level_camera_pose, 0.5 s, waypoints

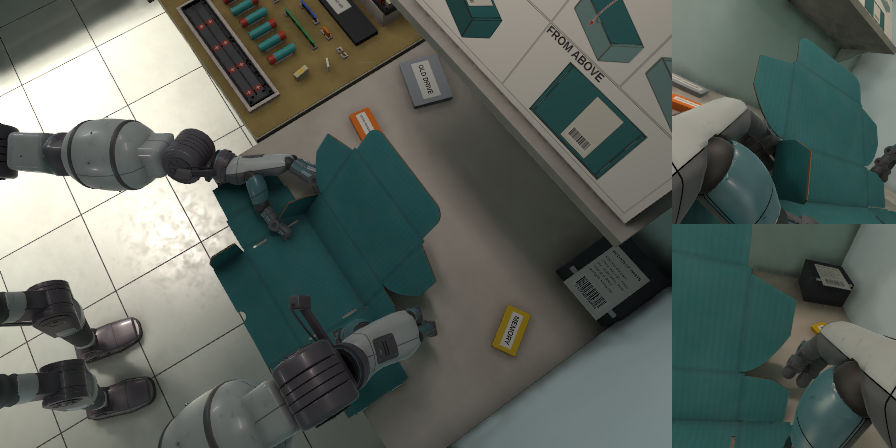R 13 870 126, -13 96 24, 97 8 22, 99, tips 21 -2 153, 30 118 155, 6 118 155. L -118 915 344, 58 38 -72, -82 28 -50, 73, tips 33 -12 153, 29 -106 155, 6 -105 154. Base. Camera 934, -6 94 33, 100 6 0
R503718281487596524597508522099t500500500i500500500m500500500 L471729336558538428418528450073t500500500i500500500m500500500 B500500500

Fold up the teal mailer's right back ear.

R495719284489596524597506522100 L471730336558539429419530450076t488503500i501499500
